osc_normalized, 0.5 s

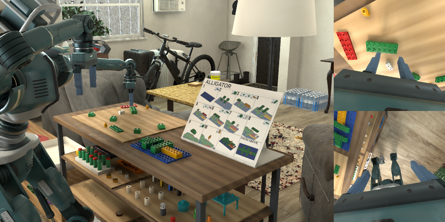R 331 -120 327, 0 0 -100, 0 -100 0, 110. L 259 664 73, -1 -1 -100, 26 -97 1, 47. Base. Camera 825 -1292 590, -18 95 -27, 98 18 -1

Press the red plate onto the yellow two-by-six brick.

[0.000, 0.000, 0.000, 0.000, 0.000, 0.000, -1.00, -0.272, 0.620, -0.040, -0.005, -0.002, 0.337, 0.15, 0.000, 0.000, 0.000]
